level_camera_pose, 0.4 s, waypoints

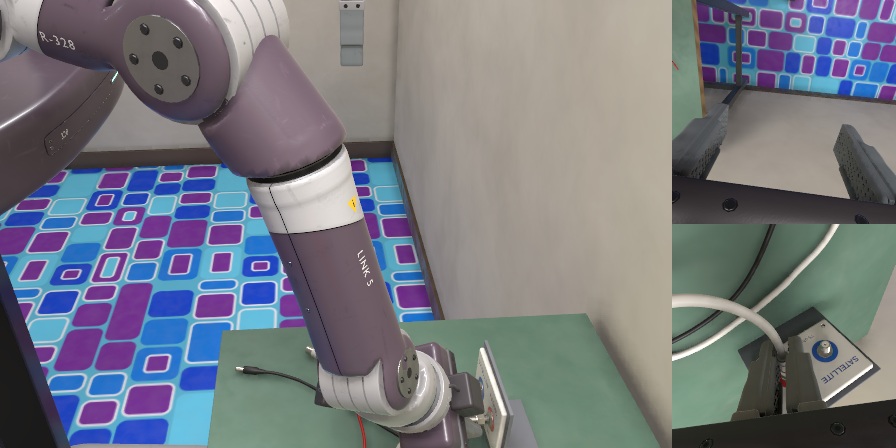R 125 551 458, 47 78 42, -6 -45 89, 11. L 18 291 882, 0 100 0, 2 0 100, 94. Base. Camera 1410, -1 55 83, 100 1 0
R531638365547578542494455589011 L504573470500600500502500600094 B500500500

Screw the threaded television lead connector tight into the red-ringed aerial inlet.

R532638364546554570496423563008 L505573471500600500502500600094
